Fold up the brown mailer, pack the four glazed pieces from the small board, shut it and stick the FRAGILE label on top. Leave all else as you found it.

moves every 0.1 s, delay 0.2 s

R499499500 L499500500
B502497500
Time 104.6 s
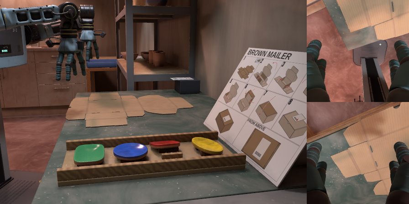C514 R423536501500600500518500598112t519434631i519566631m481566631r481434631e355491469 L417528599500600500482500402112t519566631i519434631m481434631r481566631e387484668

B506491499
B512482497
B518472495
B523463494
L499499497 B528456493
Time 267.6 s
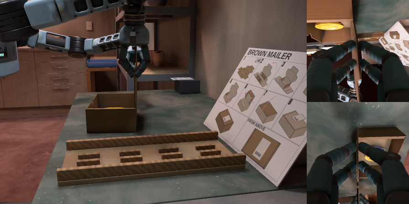C514 R486526449498598517400498496000t519493630i519506631m481506631r481492631e416491416 L482535526516557419599492514002t518507631i519489631m481491631r481508631e403515598

R498498500 Lt500470478i500542464m500541464r500461465
Li500541465m500540465
Rt500528480
hold
R495498500500507499500 L495499500500495501500t500471479
R490499500500520498500 L489499499500487503500
R485499501500531498500 L482499498499479505500
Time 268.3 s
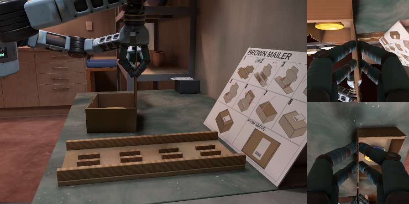C514 R486526449498598517400498497000t519494630i519506630m481505631r481493630e416491416 L482535525516557419599492514000t518504630i519492630m481493630r481505630e403515598

R481499503500539497500 L477499496498474506500
R480499505501542497500e483503473 L476500494496472507500
R481500506501543497500 L476501491494472507500
R482500507502543497500 L477501488492472507500
R483501509502543497500 L479501486491472506500
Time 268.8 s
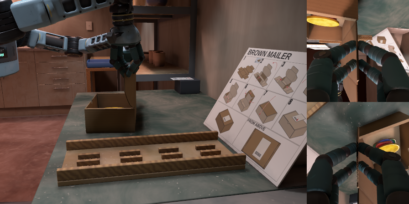C514 R481526450509598516408502539000t519494630i519506630m481506631r481494630e412493407 L477535524535557426591499542000t518504630i519493630m481493630r481505630e396515607

R485500510503543497500 L480502484490472505500t501471480r500463467
R486500512503543497500 L482502482489472504500
R488501513504544497500 L484503481487473503500
R489501514504544497500e500498500 L486503480486473502500i500541464m500542464r500464469
R491501514504543497500e502496503 L489503479485472500500
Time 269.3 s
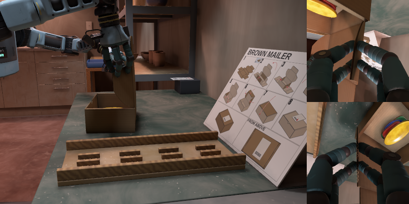C514 R475526454520597509444504583000t519494630i519506630m481506631r481494630e408494401 L470535520558553438568510572000t518504630i519492631m481492631r481504629e390515613

R492500515504543497500 L492502478485472498500t500473481i500542463m500542462
R491502513505538494500 L493504479485474494500
R487504510505530489500 L492506482485479489500t500474482i500543462m500542462r500465471
R483508507504519484500 L490509485487486484500
R479511504503510481500 L488512490490493480500e480537490
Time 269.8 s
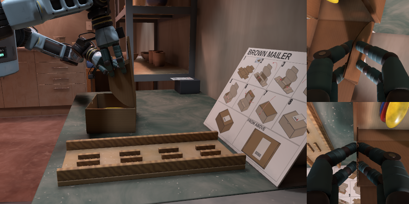C514 R472527458529596501497500600000t519494630i519506630m481505631r481493630e408493401 L467537512579541454540523589000t518503629i519491631m481491631r481503628e391526607

R478514502502503479500 L486513493494498478500t500473483m500544461r500467473e475532495
R477516501501499479500 L486514495496501477500e472529498
R478517500500497479500 L487515496497502477500e471527497
R480518500499495479500 L488515497497502477500
R483516499498492483500 L489513497498503481500
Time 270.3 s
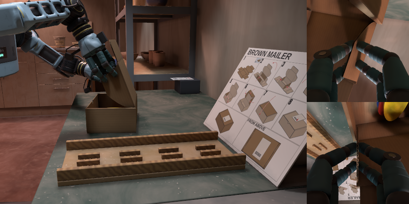C514 R465531459553585499509496600000t519494630i519506630m481505630r481493631e401496394 L463541510591516461536519591000t518504629i519492631m481490632r481502628e385540602

R488512498495489488500t500527482m500460464 L492509497497503486500
R493507499495489493500 L494505497i500543461m500545459r500468474
R497504500 L496502497497503495500
hold
hold
